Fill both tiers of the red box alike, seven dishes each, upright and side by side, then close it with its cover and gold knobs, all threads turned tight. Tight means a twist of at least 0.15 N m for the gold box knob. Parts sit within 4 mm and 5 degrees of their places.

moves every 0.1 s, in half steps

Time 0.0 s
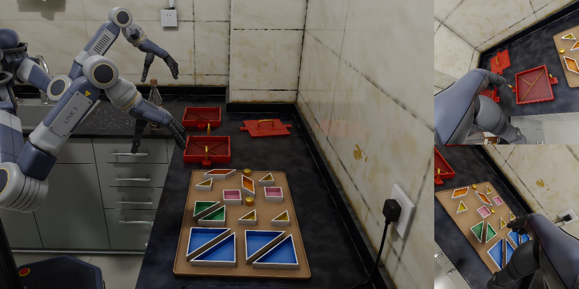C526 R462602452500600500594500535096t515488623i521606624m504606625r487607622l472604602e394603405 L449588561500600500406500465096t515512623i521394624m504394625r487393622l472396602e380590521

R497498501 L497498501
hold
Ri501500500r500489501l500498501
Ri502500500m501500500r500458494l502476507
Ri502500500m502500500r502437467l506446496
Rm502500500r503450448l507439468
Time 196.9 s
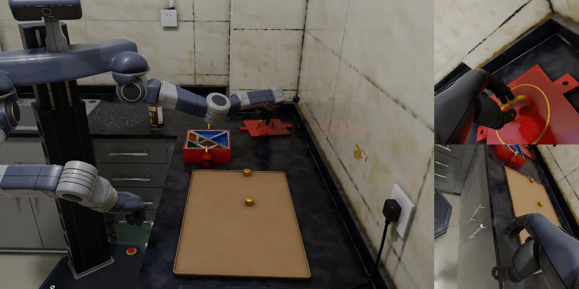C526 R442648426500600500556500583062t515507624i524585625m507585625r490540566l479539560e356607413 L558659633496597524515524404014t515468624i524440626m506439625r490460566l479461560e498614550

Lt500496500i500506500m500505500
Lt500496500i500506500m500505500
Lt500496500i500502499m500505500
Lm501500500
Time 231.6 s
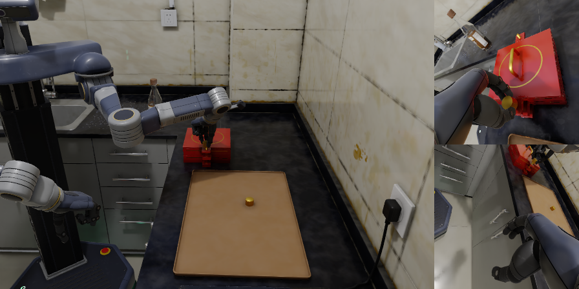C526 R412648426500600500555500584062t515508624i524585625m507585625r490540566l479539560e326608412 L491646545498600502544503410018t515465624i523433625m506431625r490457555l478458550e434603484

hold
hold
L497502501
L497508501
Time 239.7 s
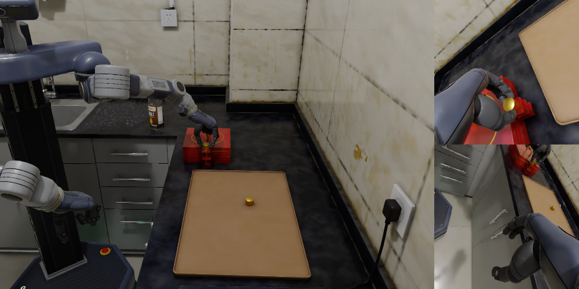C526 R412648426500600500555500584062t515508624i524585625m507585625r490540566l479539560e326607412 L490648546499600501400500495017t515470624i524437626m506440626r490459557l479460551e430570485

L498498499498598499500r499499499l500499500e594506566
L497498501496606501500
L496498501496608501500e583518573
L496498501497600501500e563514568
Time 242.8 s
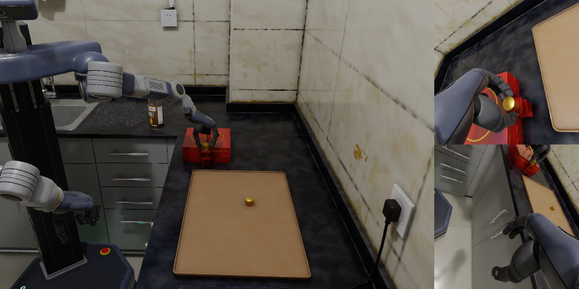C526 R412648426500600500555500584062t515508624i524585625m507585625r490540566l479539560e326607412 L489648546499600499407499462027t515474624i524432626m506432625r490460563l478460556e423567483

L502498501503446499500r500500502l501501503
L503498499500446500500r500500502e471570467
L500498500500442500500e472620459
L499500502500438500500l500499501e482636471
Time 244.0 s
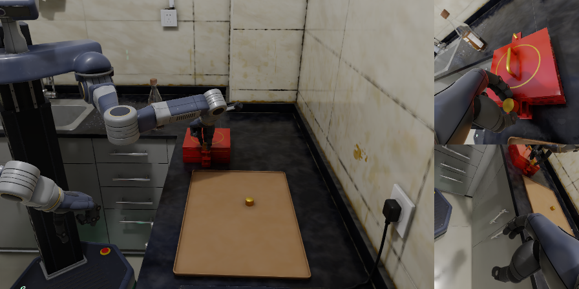C526 R412648426500600500555500584062t515508624i524585625m507585625r490540566l479539560e326608412 L490648546500600501545501411027t515474624i523432625m506432625r490460566l478461559e433599483

hold
hold
hold
L499500502
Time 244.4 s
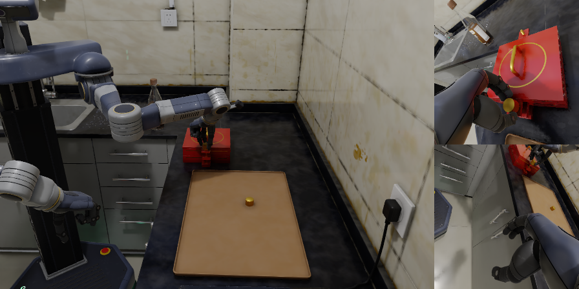C526 R412648426500600500555500584062t515508624i524585625m507585625r490540566l479539560e326608412 L490647546500600501550501413027t515474624i523432625m506432625r490460566l478461559e434599484

hold
L499500502
L500500500
hold
L499500502
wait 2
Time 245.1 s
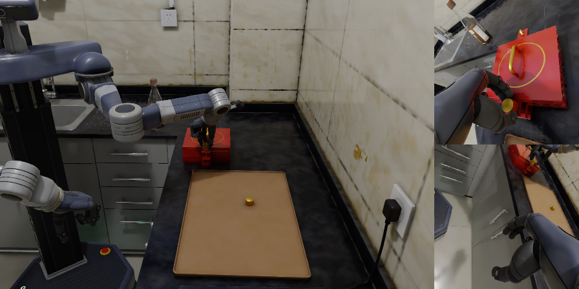C526 R412648426500600500555500584062t515508624i524585625m507585625r490540566l479539560e326608412 L490648546500600501550500413027t515474624i523432625m506432625r490460566l478461559e435599484

L497500501498502499500t500495500i500503500m500505500
L496500501500504500500
L496498501500506500500t500498500i500503500m500505500
L497498501500510500500t500501500i500503501m500505500
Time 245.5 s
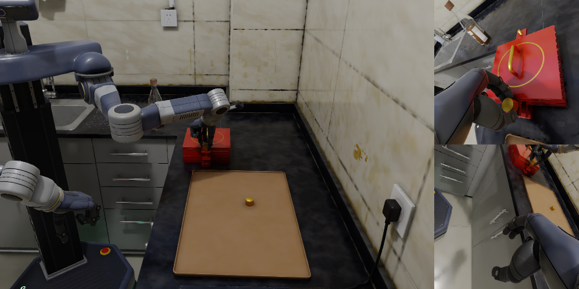C526 R412648426500600500555500584062t515508624i524585625m507585625r490540566l479539560e326608412 L490648546500600500548500412022t515472625i523435625m506436625r490460566l478461559e434599484

L497498501500530500500i500503501m500505500
L497500501500554500500i500505500m500500499e457502477
L498500499498578499500i500507499m500499499
L500498500498596499500t500496499i500503499m500503499e429486467
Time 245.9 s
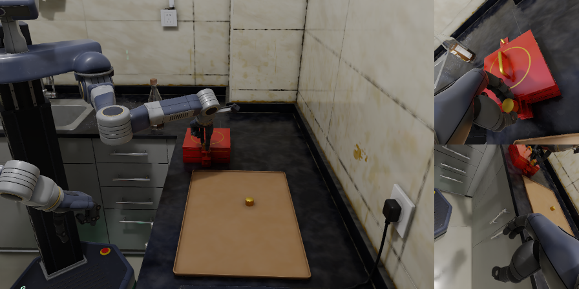C526 R412647426500600500555500584062t515508624i524585625m507585625r490540566l479539560e326607412 L490648546500600499511499401021t515474625i524438626m506437625r490460566l478461559e425599479

L500498500501602498500t501490497i499505498m500507498r500500498l500500499
L498498499501598498500t501484496i499506498m500509498r500500497l501500497e450446481
L497498501501584498500t500483495i499508497m500509496e475420494
L497498501501570498500r500500497l501499497
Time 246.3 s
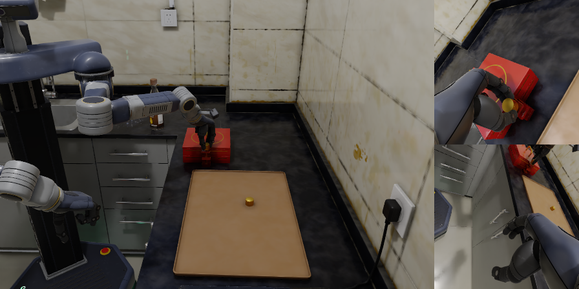C526 R412648426500600500555500584062t515508624i524585625m507585625r490540566l479539560e326607412 L490648546500600499444499417017t516471624i524439625m507439626r490460564l479461557e415588476

L497498501500564500500m499509496r500500497
L496498501500562500500l500500498e518450515
L495498502500562500500r500500497l500500498e526486511
L497498503500562500500
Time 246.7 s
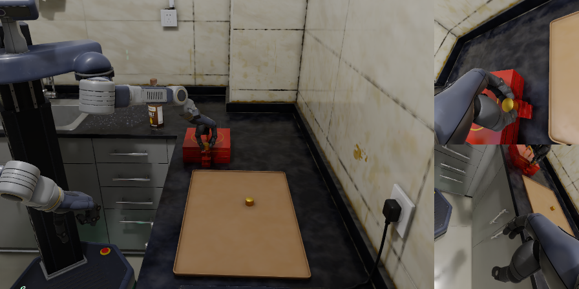C526 R412648426500600500555500584062t515508624i524585625m507585625r490540566l479539560e326608412 L490648546499600500412499452017t516471624i524439625m506438625r490460560l479460554e419578478

L497498503500566500500t499485496r500499497l500499498
L497498503499578497500
L497498503499588497500e586506546
L497498503498596499500m500510496r500499498l500499498
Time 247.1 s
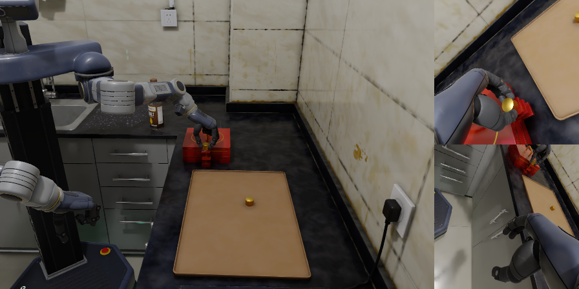C526 R412648426500600500555500584062t515508624i524585625m507585625r490540566l479539560e326608412 L490648546500600501400500507017t516471624i524439625m506438625r490459558l478459552e433579485

L499498504497602501500e598506573
L499498504498604499500
L497496503498602499500t498485496r500498499e570516568
L496498505497590501500e553504560
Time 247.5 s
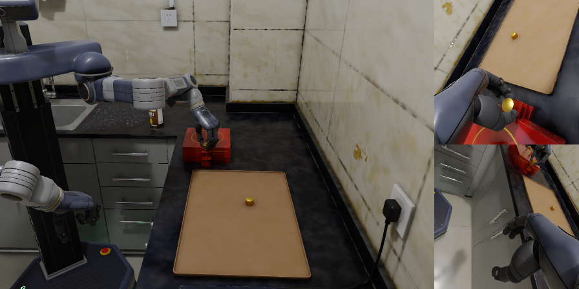C526 R412647426500600500555500584062t515508624i524585625m507585625r490540566l479539560e326607412 L490648546500600501433499574017t516471624i524439625m506438625r490458556l478458551e451582499

L498498506497572501500e535476552
L499496504498542499500e518474534
hold
hold
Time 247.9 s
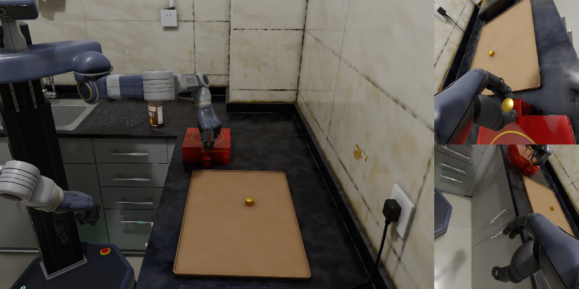C526 R412647426500600500555500584062t515508624i524585625m507585625r490540566l479539560e326607412 L490648546500600500462500593017t516471624i524439625m506438626r490457556l478458550e456578506

hold
Lt498488497i498506499m500508497
L499498504500492500500t499496499i499502500m500503499
L499498504500470500500t500501500i500499500m500499500
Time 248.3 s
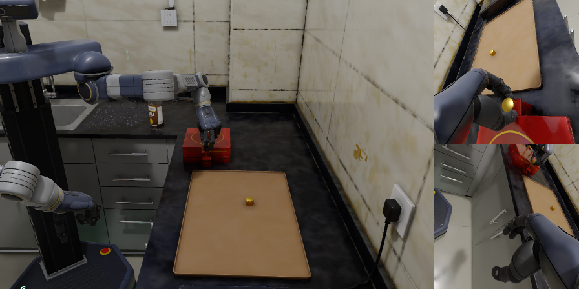C526 R412648426500600500555500584062t515508624i524585625m507585625r490540566l479539560e326607412 L490648546500600500457500590018t516471625i524438626m507437626r490457556l478458550e455578506

L499498504500444500500t500502500i501498499m500498500e477484475
L499498504499420502500t500503500i500497500m500498500
L497498501500406500500t500504500i500497500m500497500e442478442
L497498501500400500500t500502500
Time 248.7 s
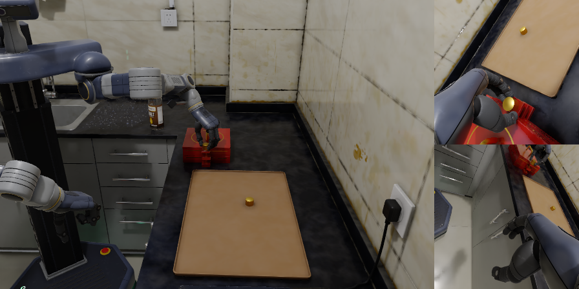C526 R412648426500600500555500584062t515508624i524585625m507585625r490540566l479539560e326607412 L490648547500600500413500549026t516475625i525434626m507434626r490457556l478458550e447574498

L496498499500398500500i500498500e409492425
L498496499502402501500m500499499r500501502l500501501
L498496499502408501500i499499500r500502506l501502505e405490444
L500498500501420498500r500502504l501503505e422472467
